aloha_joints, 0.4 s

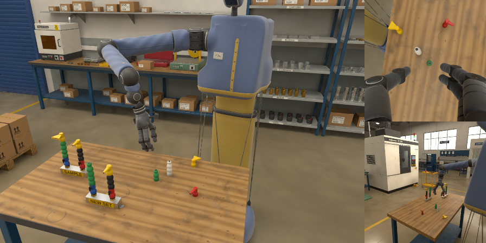R joints 85 49 -97 108 -71 6 134, 687 -205 215, -10 27 -96, 96 26 -3, 70, tips 0 -47 176, 15 45 178, -15 45 178. Torso joints 932. Camera 1694 484 867, -82 -42 -40, -46 89 1
[1.477, 0.854, -1.688, 1.884, -1.231, 0.107, 2.330, 0.46, 0.000, -0.047, 0.176, 0.015, 0.045, 0.178, -0.015, 0.045, 0.178, 0.932]

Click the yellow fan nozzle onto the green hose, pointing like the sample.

[1.496, 0.696, -1.849, 2.057, -1.235, -0.086, 2.243, 0.46, 0.000, -0.047, 0.176, 0.015, 0.046, 0.178, -0.015, 0.046, 0.178, 0.933]
